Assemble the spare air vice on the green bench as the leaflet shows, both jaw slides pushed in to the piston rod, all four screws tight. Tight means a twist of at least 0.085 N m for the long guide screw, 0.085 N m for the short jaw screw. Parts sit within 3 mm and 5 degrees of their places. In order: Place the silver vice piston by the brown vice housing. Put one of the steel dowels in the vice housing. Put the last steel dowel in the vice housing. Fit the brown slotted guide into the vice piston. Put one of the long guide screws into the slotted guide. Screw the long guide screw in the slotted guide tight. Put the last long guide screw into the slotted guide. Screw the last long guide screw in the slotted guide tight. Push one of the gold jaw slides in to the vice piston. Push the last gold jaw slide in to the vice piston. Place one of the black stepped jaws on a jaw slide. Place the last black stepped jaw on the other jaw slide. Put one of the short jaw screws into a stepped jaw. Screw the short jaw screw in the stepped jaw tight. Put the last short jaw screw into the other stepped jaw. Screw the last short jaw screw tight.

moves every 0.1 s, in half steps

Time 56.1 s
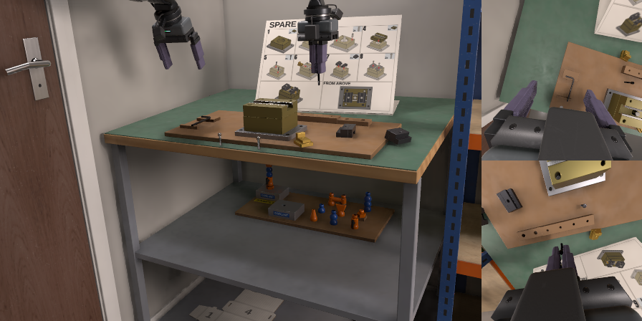C520 R549561567501600500412501547008e566484492 L459553579516593534591500459094e399474491

R459498445498410501500
R443500427500422500500e510508462
R435500417500432500500e503514450
R432500412498436501500e502510452
R432500415499438503500e505506458
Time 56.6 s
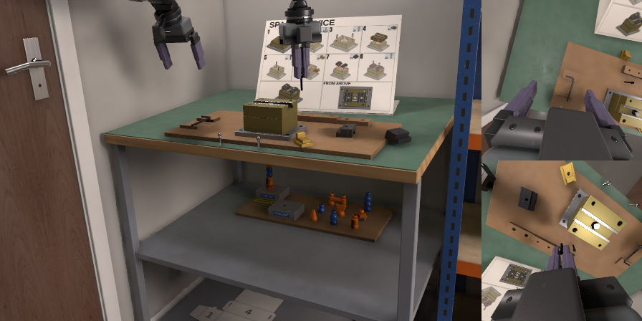C520 R534560547501600500403501475008e569486482 L459553579516593534591500459094e400474491

R434500416499440503500e506506462
R439504420500444500500e505504469
R453512439500458500500e507500477
R471518462498474501500
R487512482498488501500
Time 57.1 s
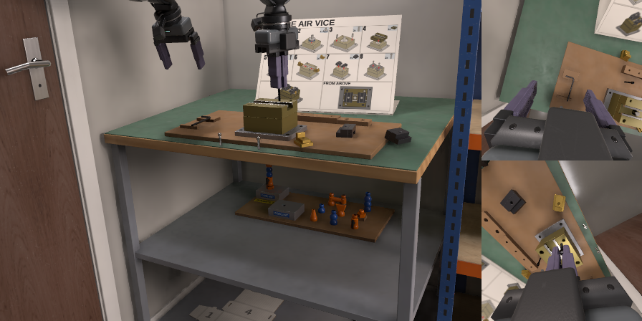C520 R519563529500600500424500435008e571486475 L459553579516593534591500459094e399474491

R497504495500496500500
hold
hold
R501502502
R501506502501500502500
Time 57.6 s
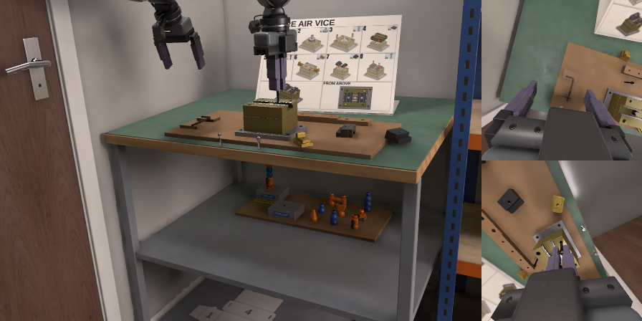C520 R519563528500600500425500434008e572486475 L459553579516593534591500459094e399474491

R503508501
R503510501
R501510502
R500510500
R500510500
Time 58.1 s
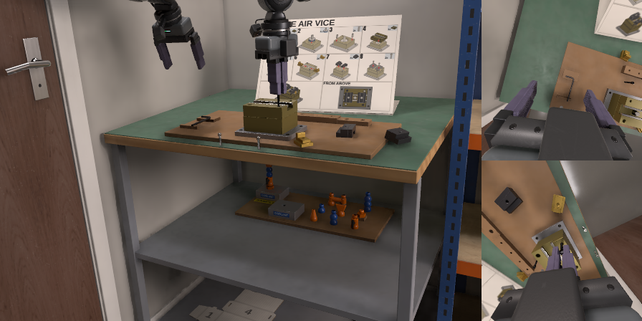C520 R519566529499600500425500434008e574485475 L459553579516593534591500459094e399474491

R500510500
R500510500
R500510500
R500510500
R500510500
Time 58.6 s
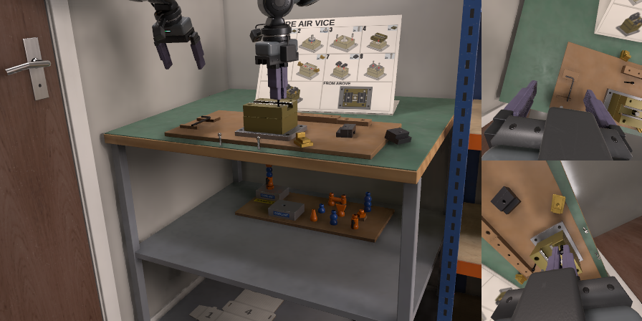C520 R519569529500600500425500434008e575485475 L459553579516593534591500459094e399474491

R500510500
R500510500
R500510500
R500510500
R500508500
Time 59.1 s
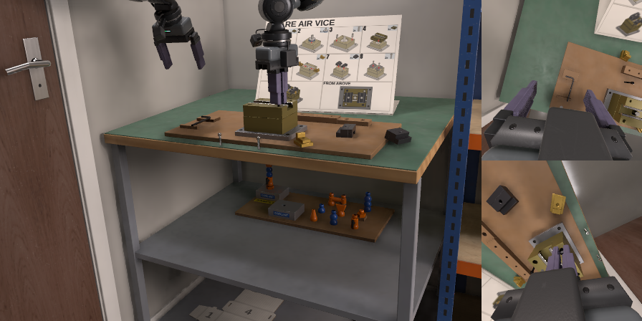C520 R519571529499600500425500434008e575485476 L459553579516593534591500459094e399474491

hold
hold
R500502500500546500500
R500502500500594500500e465518444
R500502500500610500500
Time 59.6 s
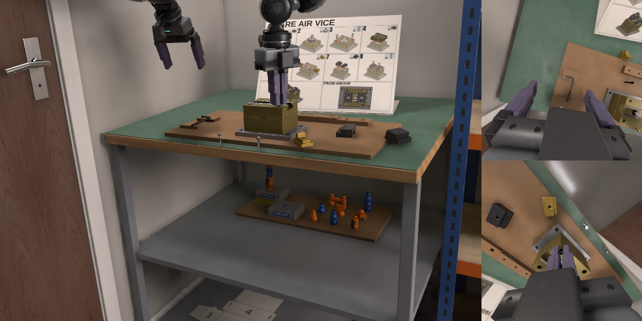C520 R519572529500600500412500453008e572487470 L459553579516593534591500459094e399474491

R500502500498610501500
R500502500498610501500
R500502500500610500500e455508447
R500502500500610500500
R500502500498610501500
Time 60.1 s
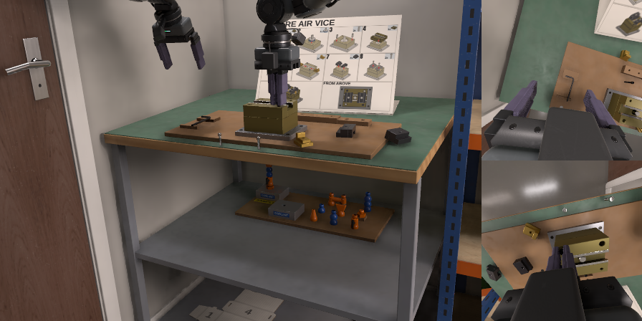C520 R519572529500600501420499560008e561489456 L459553579516593534591500459094e400474491

R500502500498612501500
R500502500497612499500
R500502500497610499500
R500500500498610501500
R500500500500612500500
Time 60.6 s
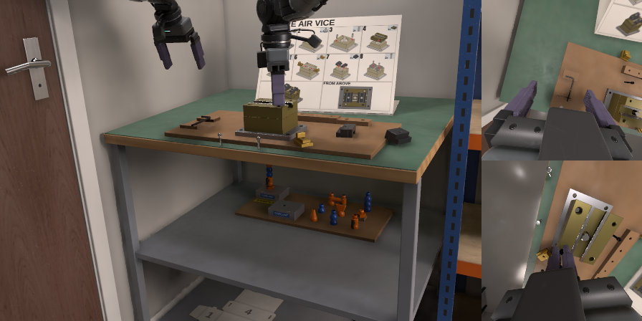C520 R519572529499600500512500599008e551490449 L459553579516593534591500459094e400474491

R500500500500610500500
R500500500498608501500
R500500500498610501500
R500500500498610501500e451500496
R500500500498608501500
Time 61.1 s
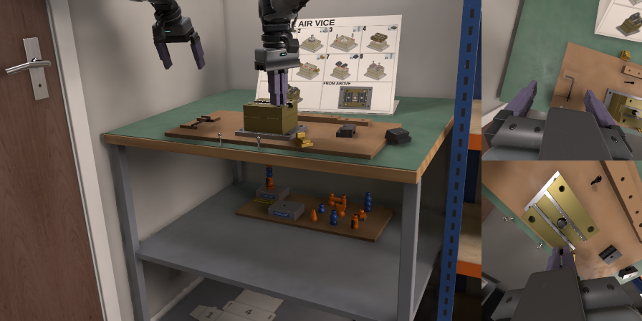C520 R519572529499600500592501540008e541490446 L459553579516593534591500459094e399474491

R500500500498608501500
R500500500500608500500
R500500500500610500500
R500500500498610501500e426490516
R500500500498608501500
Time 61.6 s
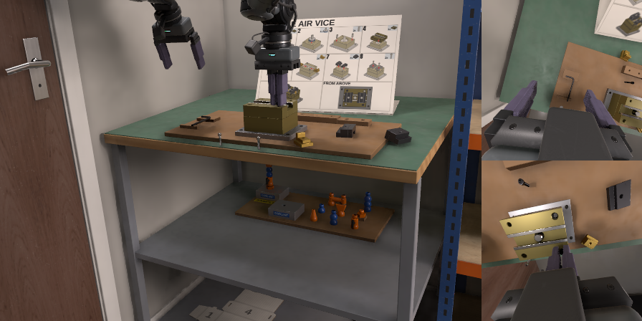C520 R519572529499600500581501441008e525488448 L459553579515593534591500459094e399474491

R500500500498606501500
R500500500500608500500e450488513
R500500500500608500500e486496504
R500500500498608501500e498500501
R500500500498608501500e501500502
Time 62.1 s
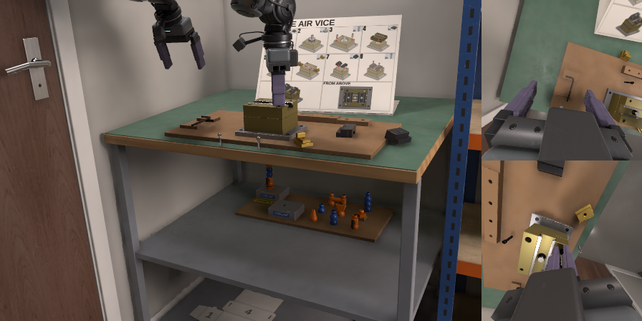C520 R519572529499600500491500400008e514486451 L459553579516593534591500459094e399474491

R500500500499608498500e503500501
R500500500499608498500e501500502
R500500500500610500500e500500500
R500500500500610500500e500500500
R500500500498608501500e501500502
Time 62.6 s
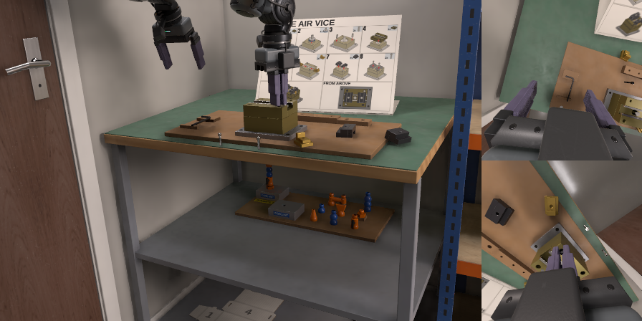C520 R519572529499600500410500457008e514486451 L459553579516593534591500459094e399474491

R500498500497600499500e501500502
R500498500499562498500e501502502
R500498500500522500500
hold
hold
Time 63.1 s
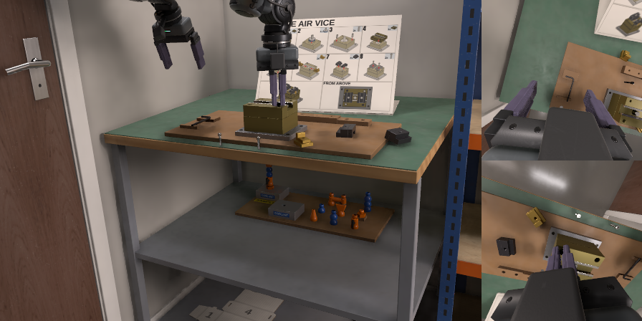C520 R519572529500600500400500505008e514486451 L459553579516593534591500459094e399474491

R500498500500500500510
R500498500500500500508
hold
hold
R500500500500492500500
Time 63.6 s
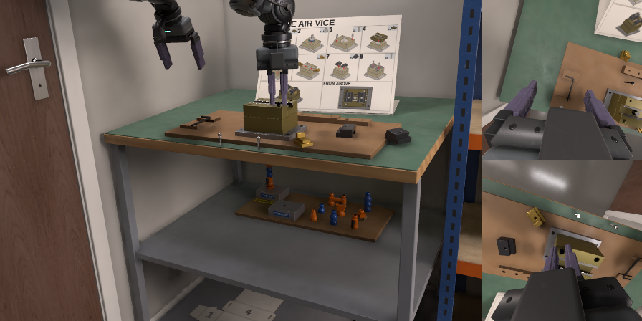C520 R519572529499600500400499505016e514486451 L459553579516593534591500459094e399474491

R500502500500454500500e540510488
R502502499500414500500
R503500498502394499500
R500500500501390502500
R498500501501392502500e566508487
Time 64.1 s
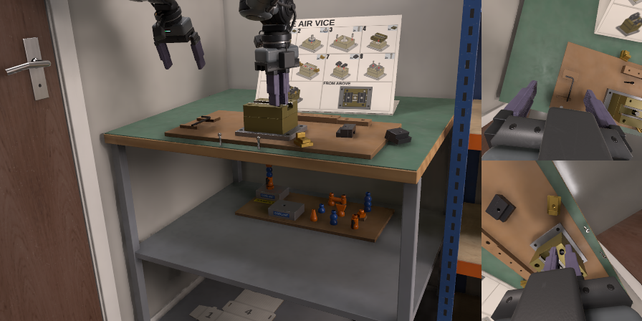C520 R519572528500600500424500435016e529489447 L459553579516593534591500459094e400474491

R501500502501392502500
R502500499501392502500
R498498501501392502500
R498500501501392502500
R500500500500392500500
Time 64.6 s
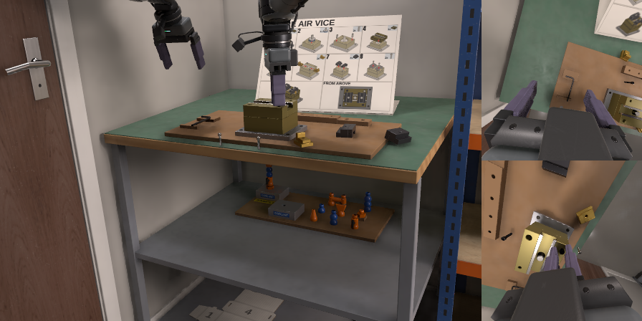C520 R519572529499600500518500402016e543490446 L459553579516593534591500459094e399474491

R500500500500392500500
R500500500501392502500
R500500500501392502500
R500500500501394502500
R501500502498392501500e531500526
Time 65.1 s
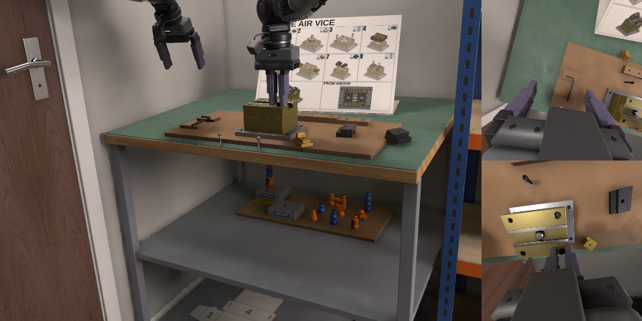C520 R519572529499600501594501465016e553490449 L459553579516593534591500459094e399474491

R500500500498392501500
R501500502500392500500
R499500498500394500500
R500500500501392502500
R498500501499392503500
